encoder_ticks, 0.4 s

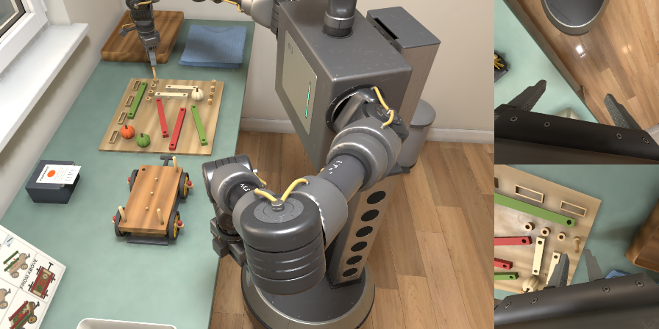R joints 95 59 -128 44 -67 26 -114, 477 -710 880, 0 1 -100, 22 -98 -1, 30. L joints 114 45 -126 140 -65 -3 -157, 364 298 940, 0 0 -100, -41 91 0, 110. Torso joints 741. Base. Camera 451 776 1761, -17 -67 -72, -97 24 0
3129,2720,593,2543,1281,2343,754,30,3340,2559,614,3641,1307,2010,262,110,741,0,0,2048

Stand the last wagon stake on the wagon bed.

3064,2711,611,2529,1336,2343,775,30,3340,2560,614,3640,1307,2010,262,110,741,0,0,2048
